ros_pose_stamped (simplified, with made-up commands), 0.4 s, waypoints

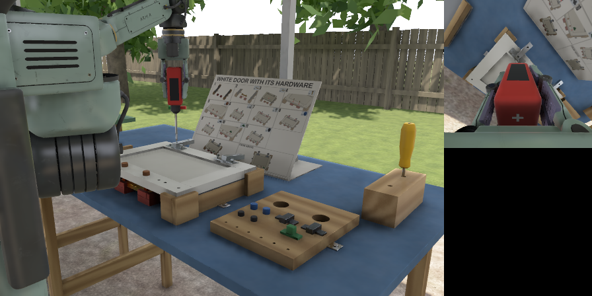R 701 377 236, 0 0 -100, 72 -69 0, 42. Base. Camera 12 -501 360, 69 68 -26, 70 -71 0
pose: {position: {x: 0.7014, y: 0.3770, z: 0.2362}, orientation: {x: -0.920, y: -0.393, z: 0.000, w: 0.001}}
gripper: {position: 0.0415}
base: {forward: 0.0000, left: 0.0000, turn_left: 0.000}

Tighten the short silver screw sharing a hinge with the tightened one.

pose: {position: {x: 0.7013, y: 0.3581, z: 0.2336}, orientation: {x: -0.922, y: -0.387, z: 0.002, w: -0.004}}
gripper: {position: 0.0318}
base: {forward: 0.0002, left: -0.0007, turn_left: 0.000}
